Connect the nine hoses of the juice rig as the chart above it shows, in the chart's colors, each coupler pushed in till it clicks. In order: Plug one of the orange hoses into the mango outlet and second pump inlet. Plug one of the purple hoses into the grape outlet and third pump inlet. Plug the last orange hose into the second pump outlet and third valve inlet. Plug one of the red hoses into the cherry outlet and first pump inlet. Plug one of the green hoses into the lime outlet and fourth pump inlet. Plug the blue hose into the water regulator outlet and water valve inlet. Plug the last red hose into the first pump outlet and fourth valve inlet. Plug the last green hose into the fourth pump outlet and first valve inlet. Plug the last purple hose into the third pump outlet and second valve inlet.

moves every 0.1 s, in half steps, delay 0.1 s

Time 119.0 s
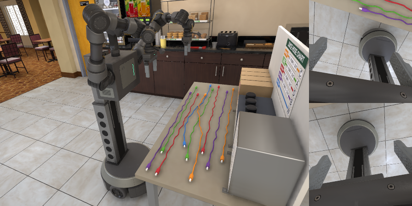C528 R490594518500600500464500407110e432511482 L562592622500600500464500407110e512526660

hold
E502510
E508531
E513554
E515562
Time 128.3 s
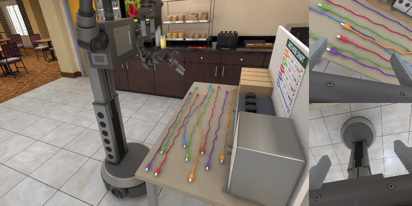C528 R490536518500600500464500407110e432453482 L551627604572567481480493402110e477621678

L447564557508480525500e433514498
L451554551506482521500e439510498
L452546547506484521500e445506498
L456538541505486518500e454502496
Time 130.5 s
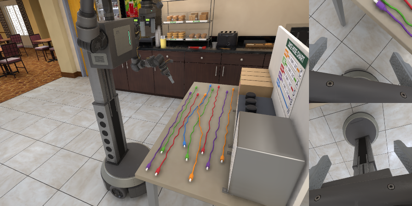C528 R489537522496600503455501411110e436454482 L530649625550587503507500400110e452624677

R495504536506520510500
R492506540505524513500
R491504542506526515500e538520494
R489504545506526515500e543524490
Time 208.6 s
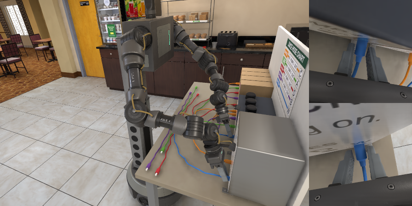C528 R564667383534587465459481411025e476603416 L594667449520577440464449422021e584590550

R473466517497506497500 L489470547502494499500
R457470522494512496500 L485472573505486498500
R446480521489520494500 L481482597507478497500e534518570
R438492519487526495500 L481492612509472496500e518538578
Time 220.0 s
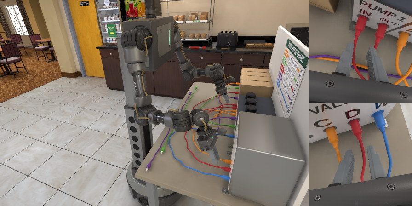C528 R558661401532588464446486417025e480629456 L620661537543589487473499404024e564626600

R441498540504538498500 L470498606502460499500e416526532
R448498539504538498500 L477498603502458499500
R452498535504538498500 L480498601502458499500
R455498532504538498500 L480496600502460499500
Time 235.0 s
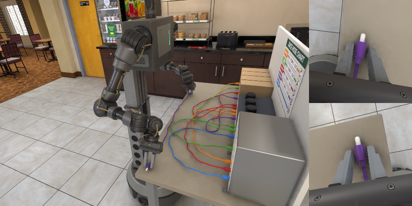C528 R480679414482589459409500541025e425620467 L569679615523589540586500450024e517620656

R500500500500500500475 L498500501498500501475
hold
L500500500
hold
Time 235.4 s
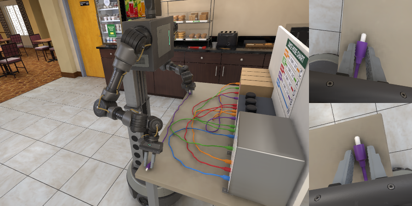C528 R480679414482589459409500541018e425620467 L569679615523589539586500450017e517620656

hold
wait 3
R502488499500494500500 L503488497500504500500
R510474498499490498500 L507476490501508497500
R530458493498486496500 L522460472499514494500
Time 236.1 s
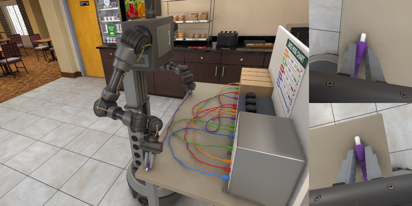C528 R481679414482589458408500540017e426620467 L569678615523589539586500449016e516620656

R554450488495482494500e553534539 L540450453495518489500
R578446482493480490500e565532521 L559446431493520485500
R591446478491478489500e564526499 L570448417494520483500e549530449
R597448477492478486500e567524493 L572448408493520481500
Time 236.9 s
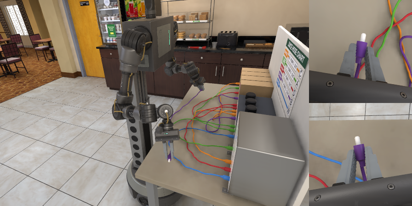C528 R509659408506586449402515513017e448631473 L590659588548584524569480430016e532628640

R590446490486474489500 L554446403493526479500
R590446490486472489500 L551446395494528478500
R587450493487470491500 L545448391497528479500
R585456498486468493500 L540452389498530481500
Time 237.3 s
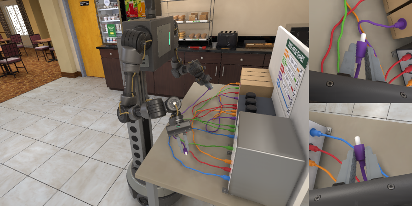C528 R527648406523579444403523494017e456631466 L601648568563577511552468420016e547629628

R582460502485468496500e523480426 L534458388499534483500
R579470505485466500500e522472419 L526468383500536487500
R577480509486464504500e523466417 L518478380505536491500
R566494514489464509500e515462416 L509494386506536495500
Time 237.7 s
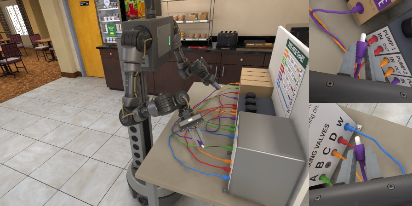C528 R544640406537573442408524470017e461627452 L608639546573568495529463411016e561627613

R558506517491462513500e518460424 L502504389506538499500
R550520523494462516500e520464438 L494518395507538506500e556468446
R544530524496464520500e527474457 L487528400509536509500e551466448
R538540525499466522500e532486479 L483538409510534513500
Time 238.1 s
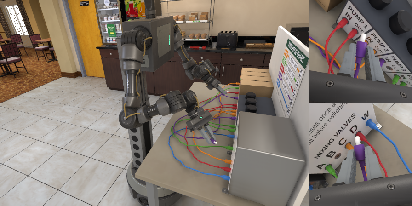C528 R556640409545572448417513447017e465620436 L608640523571568480505468405016e572622600

R533544524500468524500e539494489 L479546411509534516500
R530550526502468523500e540498495 L476552414509532520500e550456455
R526554528503468525500e540498497 L476556419508532523500e549454458
R523558527505468524500 L473558422507532525500e539456456
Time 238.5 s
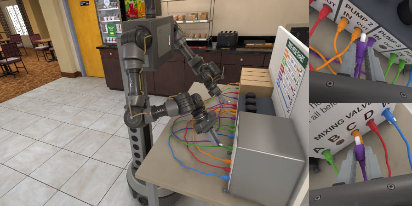C528 R563649414544579457430501429017e472617433 L605648505559576471486474404016e583613589

R521560528506468523500 L473558427506530523500
R522560519506470522500 L481560438505530520500
R521558512505472515500 L488558450503528516500
R518544505502478508500 L499546470502522510500
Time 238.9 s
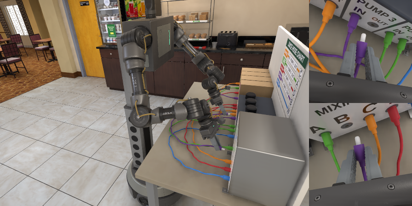C528 R568661419538587469448493415017e479616432 L600660490540585465470476408016e589605580

R512530501501484502500 L502532486500516504500
R506514499 L503516497
hold
hold
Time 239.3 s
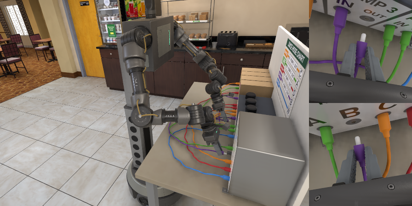C528 R571668419538589475458492410017e479614429 L601667486532587462460476412016e591603578

hold
hold
R511498495 L511500495501500502500
R522498490499498498500 L524502489
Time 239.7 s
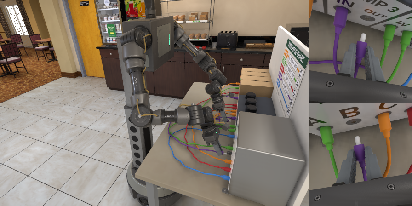C528 R571668419538589475458492410017e479614429 L601667486532586461460475412016e591603578

R527498488 L529500487
R527500488 L527500488e509484487
R531498486 L531498486
R535498486 L535500484
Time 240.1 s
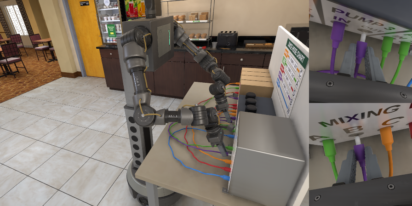C528 R576668416539588475459492409017e482613429 L606668484531587462460475412016e592601576

R538498483 L538500483
R542498481 L544500480
R540500482 L540500482497500499500
R527498487 L527500487
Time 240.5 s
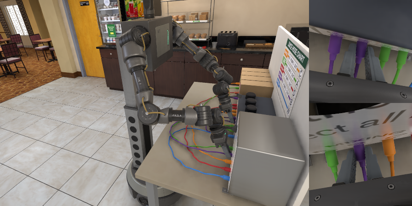C528 R579668415537589475459492409017e489612429 L610668482530588462459476412017e592598572

R515498493 L515500493
R502498499 L500500500
R498498501 L499500503
R498498501 L498500501
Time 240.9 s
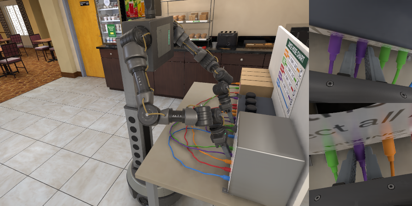C528 R579668415538589475459492409017e488613429 L610668482530587461460475412016e592599574

R500498500498500496500
hold
hold
hold
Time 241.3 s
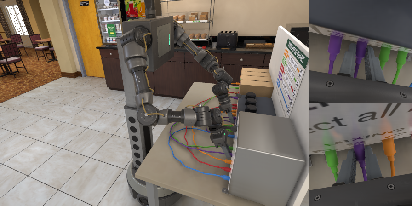C528 R579668415539588475459492409017e486613429 L610668482531587461460475412016e592599574

hold
hold
L499500503
hold
hold
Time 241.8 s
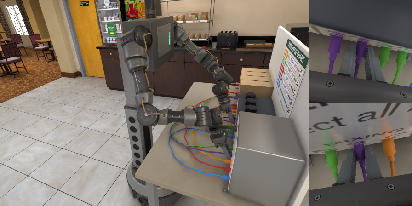C528 R579668415539588475459492409017e486613429 L610668482531587461459475412016e592599574

R500498500500500500510 L497500503500500500510
R500498500500500500508 L497500503500500500508
hold
hold
L500498500
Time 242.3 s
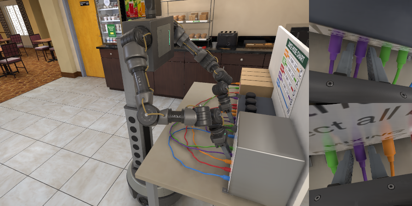C528 R579668415539588475459492409027e486613429 L609668482531587461459475412024e592599575

hold
Le495506498
Le478526506
Le460546509
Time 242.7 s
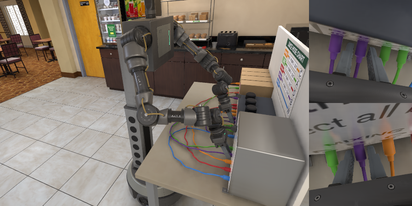C528 R579668415539588475459492409025e486613429 L609668482531587461459475412024e592600575

L498500501e450554510
Le447552509
Le445546505
Le444542503
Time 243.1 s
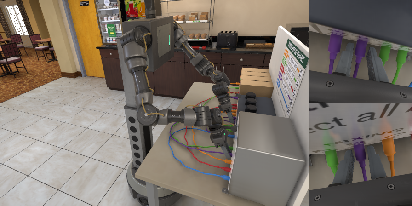C528 R579668415539588475459492409025e486613429 L609667482531587461459475412024e583609577

Le445538501
Le446534498
Le445532495
Le446526492
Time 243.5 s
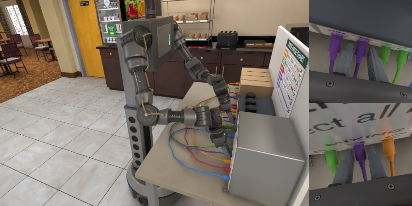C528 R579668415539588475459492409025e486613429 L609668482530587461459475412024e572617577

Re499506507 Le456520491
Re497522528
R501500502e497538552
Re499544564
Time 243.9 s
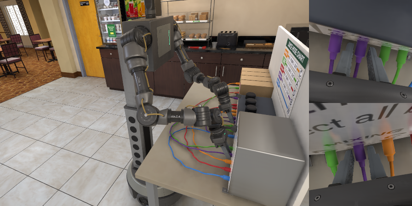C528 R579668415539588475459492409025e486614431 L609668482530587461459475412024e564621575

Re501540565
Re500536564 L501500502
Re502532563
Re503528560
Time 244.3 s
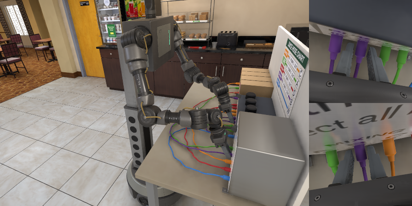C528 R580668415539588475459493409025e487622444 L609668482531587461459475412024e564621575

Re504526557
Re505522555
R500498500e507522558 L498498501
R495492502e511524572 L495492504
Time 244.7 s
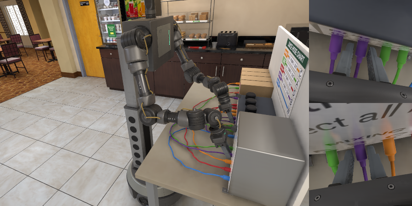C528 R579668415539588475459492409025e487626451 L609668482531587461459475412024e564621575

R490484511e505518555 L492482512
R484466509497504499500e498508525 L491470528502498499500
R475462513500506500500e498510534 L490464544504496498500
R467466515500510500500 L495468571505492498500
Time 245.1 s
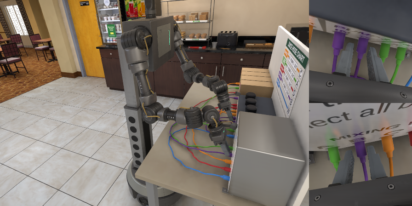C528 R578664416539588474458492409025e489630463 L608664485531587461460475412024e563622577

R461474516502514499500 L502476596507490497500
R460482518502518499500 L505484612507488497500
R462484517502520499500 L508486619509486496500
R461486516502520499500 L509486621509484496500
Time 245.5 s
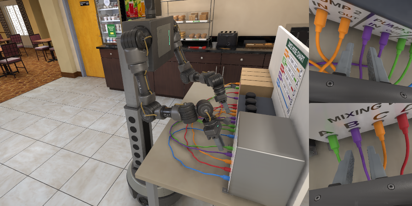C528 R571659419538588472450494413025e486632469 L608659501535587467465479409024e558627588

R460486514504518498500 L508486619509486496500
R460486514503518497500 L508486618509486496500
R461486516503518497500 L508486619512486497500
R459486516502518499500 L509486621512486497500
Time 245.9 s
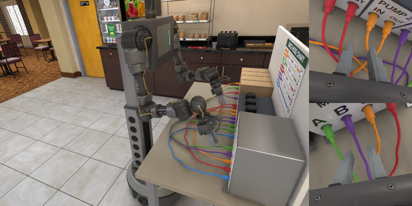C528 R563656422535588469439496421025e480633473 L609656525540588475473485405024e551631602

R461486516502520499500 L508486619510486498500
R460486514502520499500 L508486619510486498500
R461486516502518499500 L508486619510484498500
R461486516503518497500 L508486618510484498500
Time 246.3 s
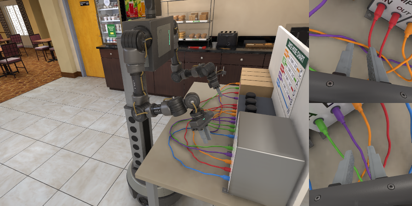C528 R555653426532588465429498429025e473633474 L611653549544589485482492402024e542633612

R461486516501518497500e471502509 L507486616510486498500e463500539
R468488512502514499500e479502507 L505488592508490498500e469500528
R477492508502510499500e486500504 L504492566507492497500e481500520
Re492500502 L505496535e493498514
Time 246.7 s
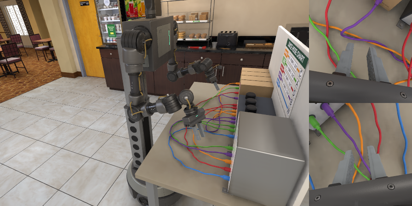C528 R547650429529588463422500438025e467634476 L612650571546589494491498400024e533633619

R498500501500502500500 L504498514e502498508
R500500500 Le504498505
R500500500
hold
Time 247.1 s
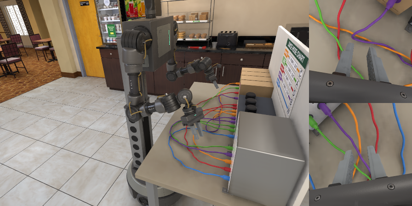C528 R546650429528588463420500440025e466634475 L613650575547588497493500400024e532633621

hold
hold
hold
hold
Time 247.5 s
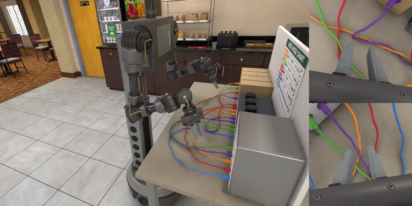C528 R546650429528588463420500440025e466634475 L613649575547588497493500400024e532633621

hold
hold
hold
hold
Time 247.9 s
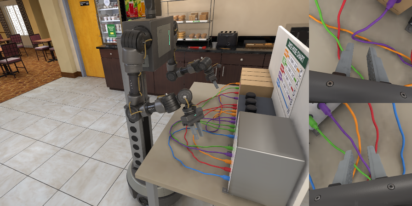C528 R546650429528588463420500440025e466634475 L613650575547588497493500400024e532633621

hold
hold
hold
hold
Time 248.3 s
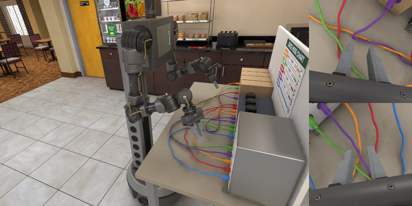C528 R546650429528588463420500440025e466634475 L613650575547588497493500400024e532633621

done
